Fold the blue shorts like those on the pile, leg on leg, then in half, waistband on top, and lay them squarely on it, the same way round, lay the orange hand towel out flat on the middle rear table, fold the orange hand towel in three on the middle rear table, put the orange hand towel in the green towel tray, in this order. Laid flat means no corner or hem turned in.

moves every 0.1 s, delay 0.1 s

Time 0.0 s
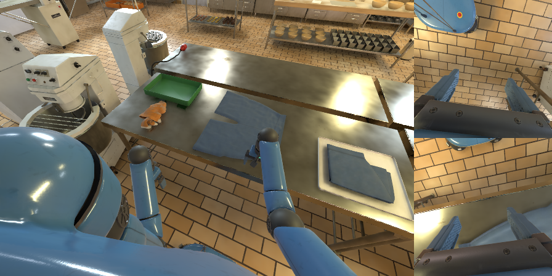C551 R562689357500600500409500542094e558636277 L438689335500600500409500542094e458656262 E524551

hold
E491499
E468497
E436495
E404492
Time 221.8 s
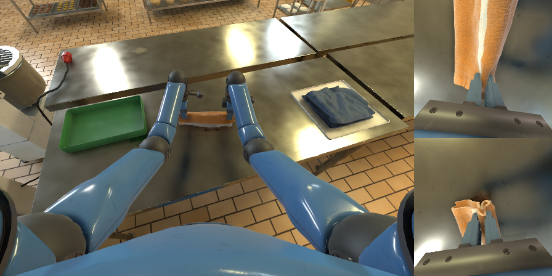C557 R530672392500600500496500400014e543622313 L472671393500600500496500400013e458621315 E500557

R496475503504500500500 L496474503505500500500
R495471505506500500500 L495471504506500500500
R495468505507500500500 L494468505506500500500
R495467505507500499500 L494467506506500500500
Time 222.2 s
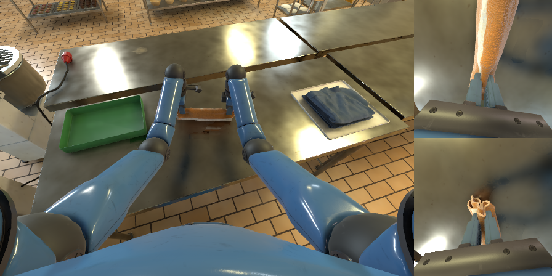C557 R529661394500600507496507400013e542622313 L470661395501600507497507400013e458622314 E500557

R495468505506500499500 L495468506507500500500
R495469505506499500500 L495470505507500500500
R496473505505499500500 L496474504505500500500
R497479504505500500500 L497479503504500500500
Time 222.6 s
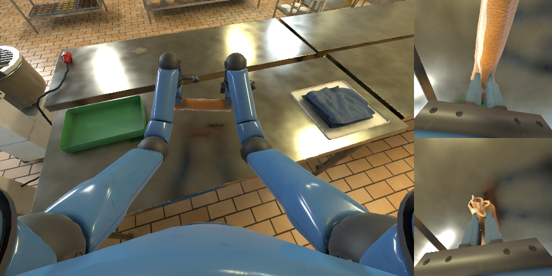C557 R527647396500599517496517401013e541621314 L468647397501599517496517401013e457621315 E500557

R498488502 L498488502503500500500
hold
hold
hold
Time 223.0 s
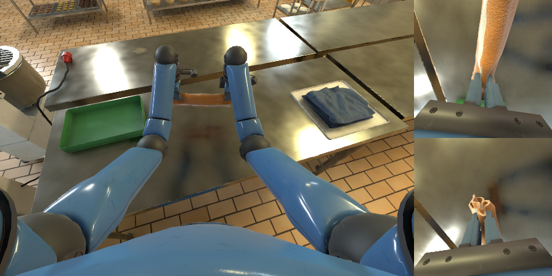C557 R526641397500598521496521402013e540619315 L467642398501598520496520402013e457620316 E500557

hold
L500499499501500500500 B501501502
B504508509
B509520522
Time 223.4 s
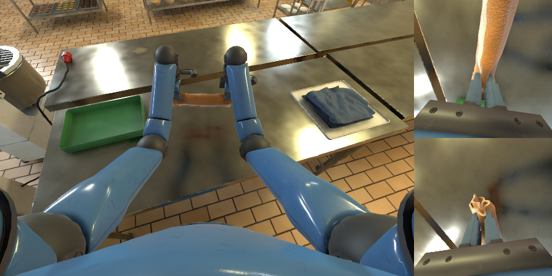C557 R526642397500598521496521402013e540619315 L467641398501598521496521402013e456620315 E500557

B515534535
B519545546
B522552554
B523555559
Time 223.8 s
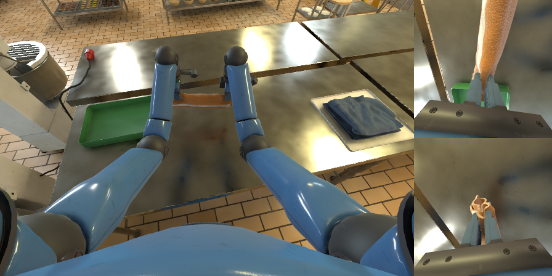C557 R525641397499598521496521402013e538620315 L466641399500598521496521402013e454620316 E500557

B522555559
B520552555
B518545548
B515535538
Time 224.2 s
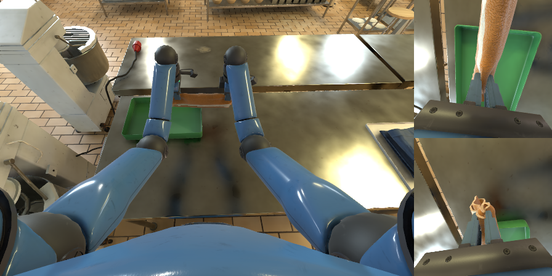C558 R526642397501598521496521402013e541619313 L467642398501598521496521402013e457620314 E500557

B510524527
L504499499500499501500 B505511513
hold
hold
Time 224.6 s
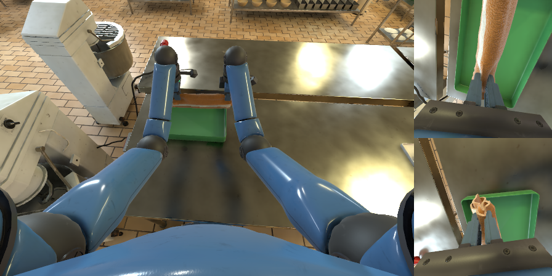C558 R527642397501598521496521402013e543619314 L468642398502598521496521402013e459620314 E500557

hold
L500499500
hold
hold
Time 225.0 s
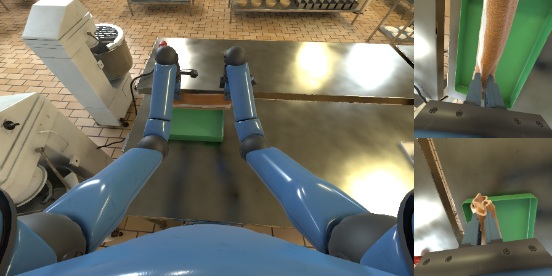C557 R525641397500598521496521402013e538620315 L466641399500598521496521402013e455620316 E500557

hold
hold
hold
hold
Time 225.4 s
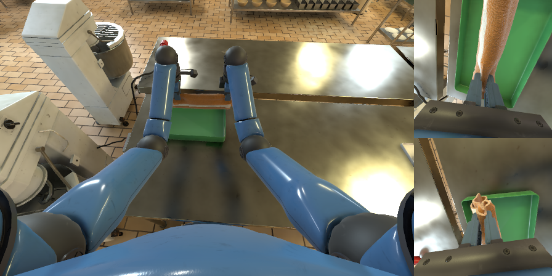C557 R526642397500598521496521402013e541620314 L467642398501598521496521402013e457620315 E500557

hold
hold
hold
hold
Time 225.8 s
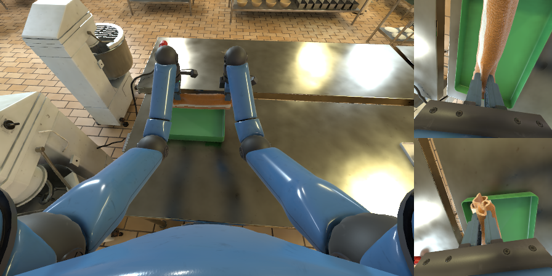C557 R526642397500598521496521402013e540620315 L467642398501598521496521402013e457620315 E500557

hold
hold
hold
hold
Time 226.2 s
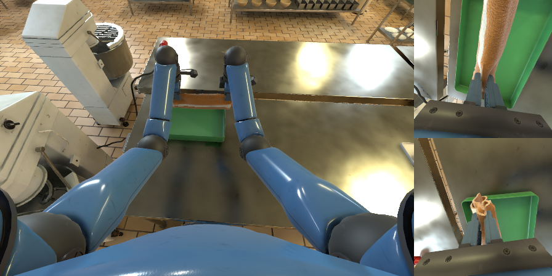C557 R526642397500598521496521402013e540620315 L467642398501598521496521402013e456620315 E500557

hold
hold
hold
hold
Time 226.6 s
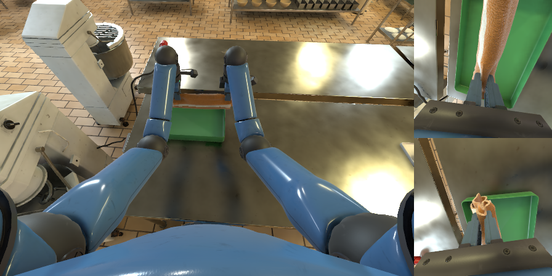C557 R526642397500598521496521402013e540620315 L467642398501598521496521402013e457620315 E500557

hold
R493502506502500500500 L493502508502500500500
R486504514503501500500 L486504516503501500500
R482506517504501499500 L482506520504501500500
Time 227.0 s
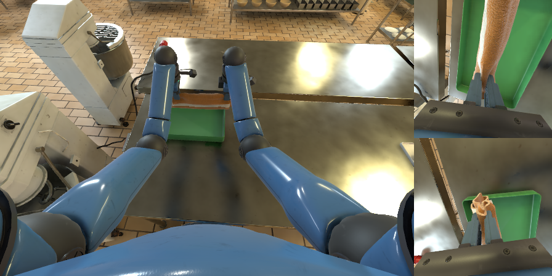C557 R523642399500597523496523403013e539619315 L465642401501597523496523403013e456620316 E500557

R481508518505501500500 L481508521505501499500
R481510517505501500500 L481510520505501499500
R482511515504502500500 L482510519504501500500
R484512513503501500500 L484512516503501500500
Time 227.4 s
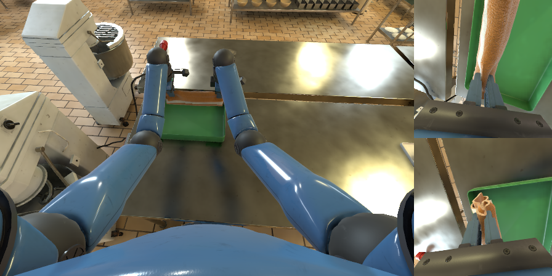C557 R516647407501596528494528404013e536615317 L457647410502596528494528404013e452618318 E500557

R485514511503501500500 L486514513503501500500
R488517507 L488517509
R491519504 L490519505
R493522500500500500500 L493522500500500500500
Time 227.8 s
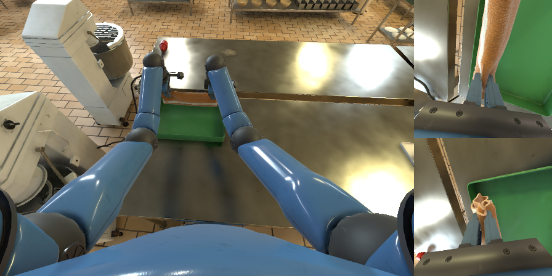C557 R510654411502595530492530405013e532612318 L451654415502595530493530405012e448616319 E500557

R495524496498500500500 L495525496498500500500
R497523491496500500500 L497523492497500500500
R498520488495500501500 L498520487495500501500
R498518482493500501500 L498518481493500501500
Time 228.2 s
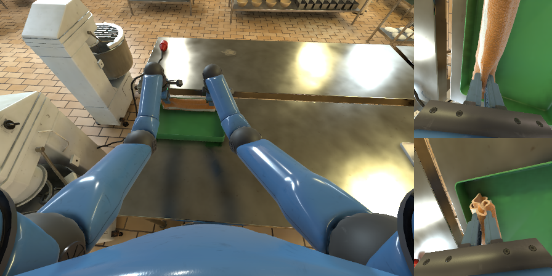C557 R507664409502597526492526404013e531612318 L449664413502596526492526404013e447617318 E500557

R498516477492500501500 L498515477492500500500
R498514475492500500500 L498513476492500500500
R498512476491500500500 L498512477491500501500
R498509478491500501500 L498510478491500501500
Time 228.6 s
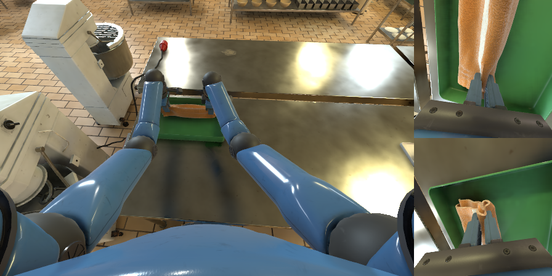C557 R506671399501599515492515402013e531616315 L448671403501599515492515401012e447621315 E500557

R499508480492500501500 L498508480492500500500
R499508487493500500500 L499508486493500500500
R500508493494500500500 L500508492494500501500
R500508498496500500500 L500508498496501501500
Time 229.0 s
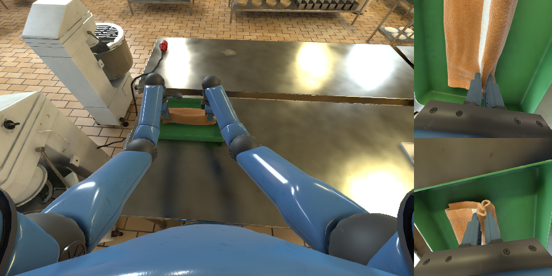C557 R506675392500600504491504400013e531618314 L447675396501600504492504400012e447623314 E500557

R500509501497500500500 L500509501497501500500
R500509503 L500508503498500500500
R501507504 L500507504
R501505502 L500505503
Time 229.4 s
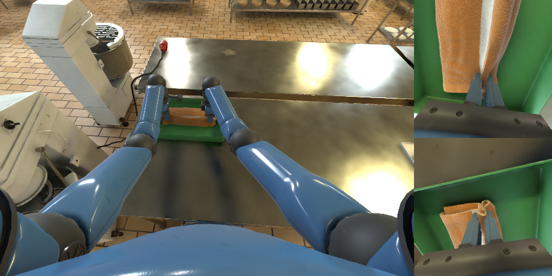C557 R506679393500600501491501400013e531613317 L447679397500600501492501400012e447620316 E500557

hold
R500501501499500500500
L500501500499500500500
hold
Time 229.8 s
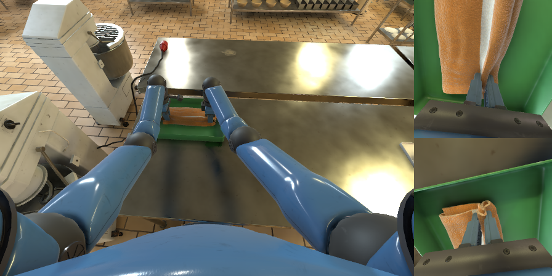C557 R506679394500600500491500400013e530612318 L447679398500600501492501400012e447619318 E500557

hold
hold
R500495498 L500496498
R500490496 L500490497
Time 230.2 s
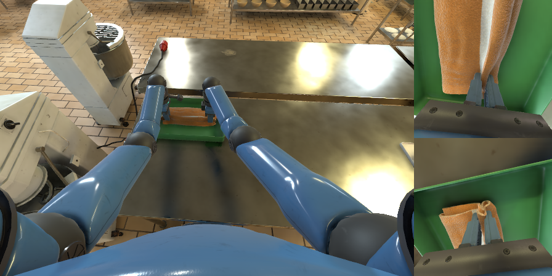C557 R506679394500600500491500400013e531611318 L447679398500600500492500400012e447619318 E500557

R500489494 L499488495
R499488493 L499488493
R499489491 L499490491
R499490490 L499491490
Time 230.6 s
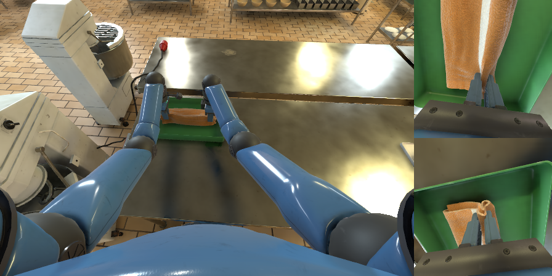C557 R506674391500600500491500400013e531615315 L447674395500600500492500400012e447621315 E500557

R499492487 L499491488
R499493486 L499492485
R499495487 L499494487
R499496489 L499497490
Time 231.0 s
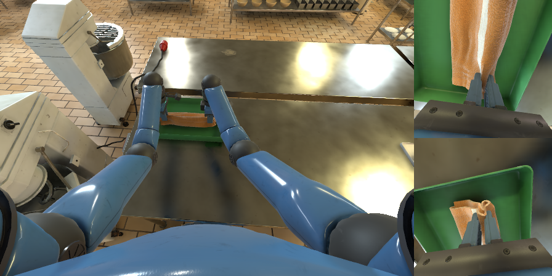C557 R505671386500600500491500400013e531621311 L447671389500600500492500400012e447626311 E500557

R499500495 L500501495
R500505502 L500504501
R501507506 L501507506
R501509508 L501509508
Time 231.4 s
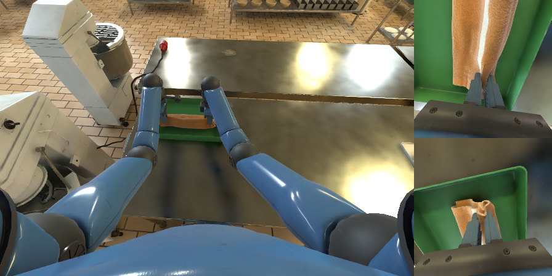C557 R505672385500600500491500400013e531623310 L446672389500600500492500400012e447628310 E500557

R501508509 L501508509
R501506510 L501506510
R501506511 L501506511
R501506512 L501506512
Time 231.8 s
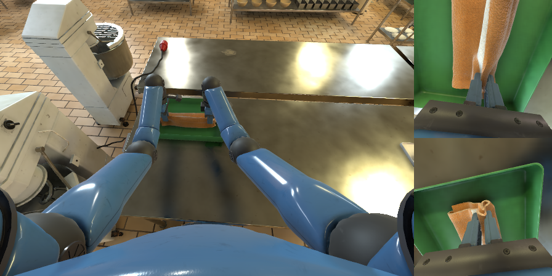C557 R505675389500600500491500400013e531619313 L447675393500600500492500400012e447624313 E500557

R501506511 L501505512
R501505510 L501506510
R501505508 L501507507501500500500
R501507506 L500507506
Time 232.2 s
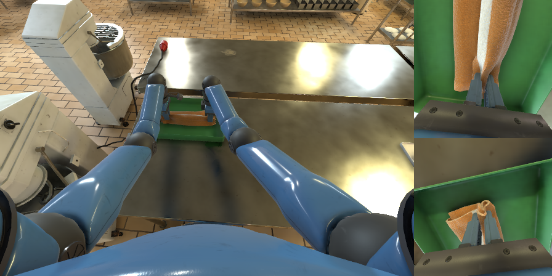C557 R506678394500600500491500400013e531613317 L447678397500600500491500400012e447619317 E500557

R501508505 L500508505
R501508505500500500500 L500509505
hold
hold
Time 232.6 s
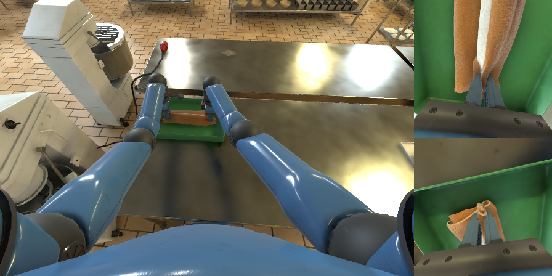C557 R506679396499600500491500400013e530607322 L448679400500600501491501400012e447616321 E500557

hold
hold
R501500500 L498503500
R500494498 L498497498
R500490496 L498492497
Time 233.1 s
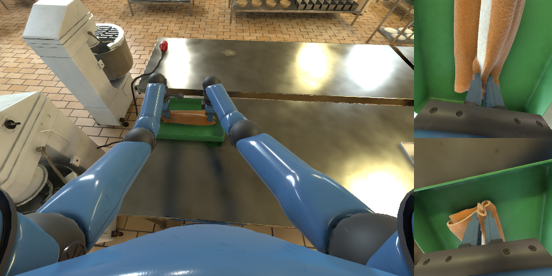C557 R506679396499600500491500400013e530608321 L448678400500600501491501400012e447616320 E500557

R500486495 L498487496
R499483496 L499484496
R499482497 L500483497
R500483498 L500483498
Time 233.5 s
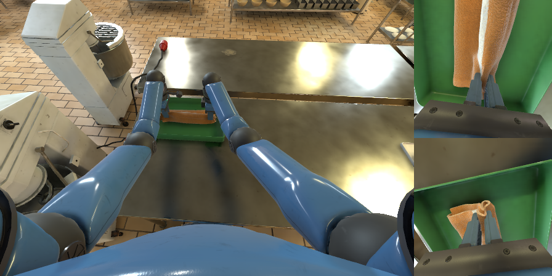C557 R506673393500600500491500400013e531612317 L447673397500600501492501400012e447619317 E500557

R501486499 L500485499
R500489500 L500489500
R500491501 L500491501
L500495500
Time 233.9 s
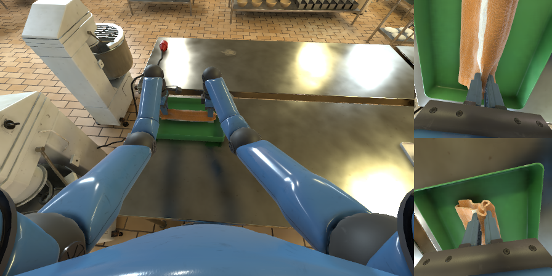C557 R506667393500600500491500400013e531613317 L447667397500600501492501400012e447618318 E500557

R500498499 L500498499
R500499499
hold
hold
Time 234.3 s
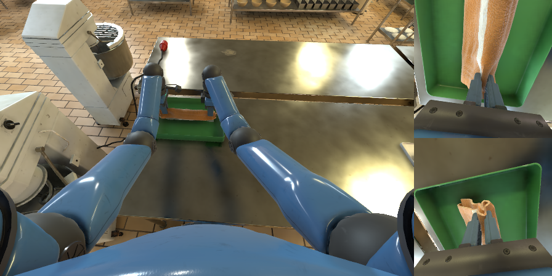C557 R506666393500600500491500400013e531612318 L447666397500600501492501400012e447618318 E500557

hold
L499500500
R499500499
hold
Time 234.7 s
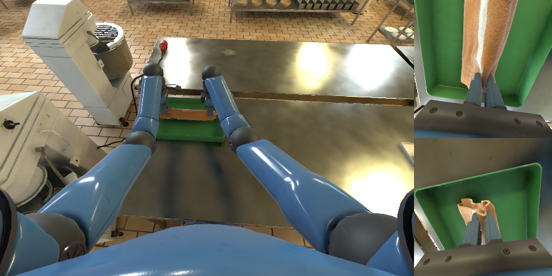C557 R506666393500600500491500400013e531612317 L447666397500600500491500400012e447618318 E500557

hold
hold
hold
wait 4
R499498493502500500500 L499498492502500500500
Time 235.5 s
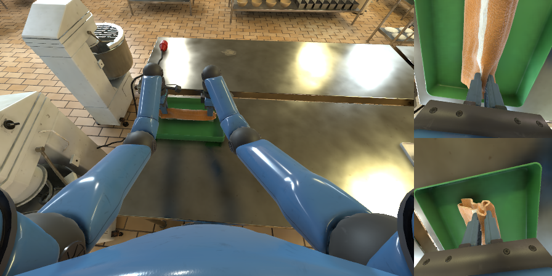C557 R505666393500600500491500400013e531612317 L447666397500600501492501400012e447618318 E500557

R499496485504500500500 L499496484504500500500
R499495478506500499500 L499495478505500499500
R499493475506500499500 L499493476506500499500
R499494472506500500500 L499494473507500500500
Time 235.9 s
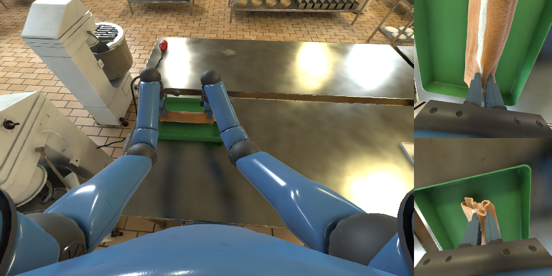C557 R505664386500600507491507401013e531621310 L446664390501600507492507401012e446626311 E500557

R499495471507500500500 L498495471507500500500
R499496469507500499500 L498496469506500500500
R498496467506500499500 L498496467506500499500
R497497464506500499500 L497497463507500499500
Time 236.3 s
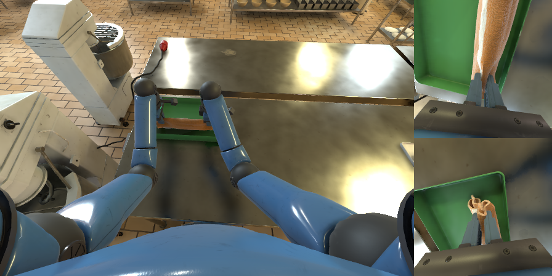C557 R504662373501599517491517402013e533634297 L446662377501599517491517402012e446638297 E500557

R497497463507500499500 L497497462507500500500
R498498468505500500500 L498497468505500500500
R499500476503500500500 L498499477
R499505487500500500500 L499505487
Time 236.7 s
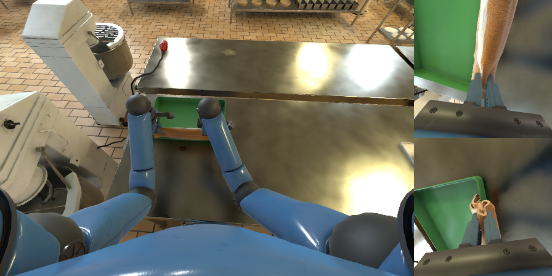C557 R503661359501597525491525404013e535643284 L445661363502597526492526404012e446647282 E500557

R499509494498500500500 L500510494498500500500
R499512497496500500500 L500512498497500500500
R500512498496500500500 L500511498497500500500
R500507499 L500507498498500500500
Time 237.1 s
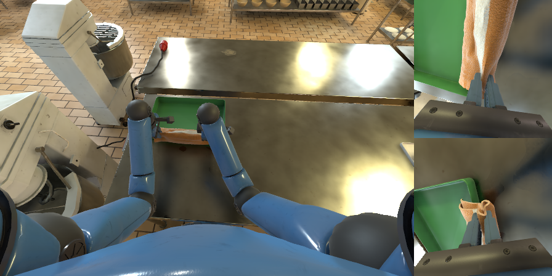C557 R503665355502598522491522403013e535645280 L444665360502597522492522403012e446648277 E500557

hold
hold
hold
hold
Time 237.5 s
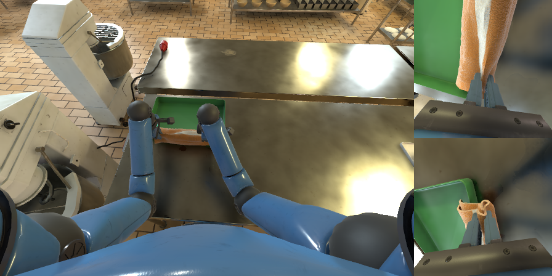C557 R503666356501598521491521403013e536645280 L444666359502598521492522403012e446648277 E500557

hold
R500502501 L500502501
R501505502 L500505502
R501504503 L500504503
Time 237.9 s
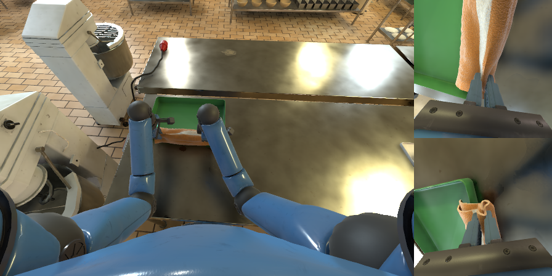C557 R503667356501598521491521403013e536645280 L444667360502598521492521403012e446648277 E500557

R501501505 L500501505499500500500
R501499509499500500500 L501499509
R501498512498500500500 L501498511498500501500
R501498513498500500500 L501498513498500501500
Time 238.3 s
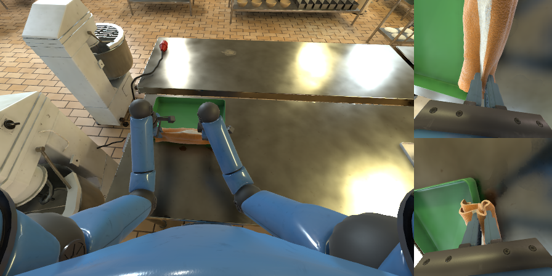C557 R503667359501598520491520402013e536644282 L445668363502598520491520402012e446647280 E500557

R501499514498500500500 L501499515498500500500
R500500514498500500500 L500500515
R500500515498500500500 L500500515499500500500
R501500515 L500500514499500500500
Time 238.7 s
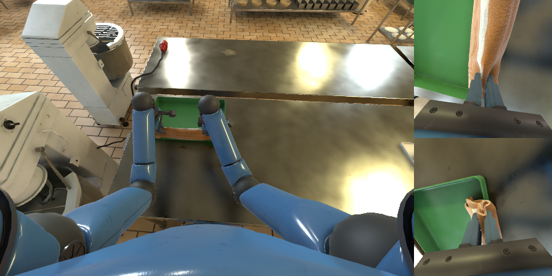C557 R503667365501599517491517402013e534641287 L445667369502598517491517402012e446644286 E500557

R501500515 L501500515499500500500
R501498515499500500500 L501498516
R501494516 L501494516499500500500
R502489516 L501489515
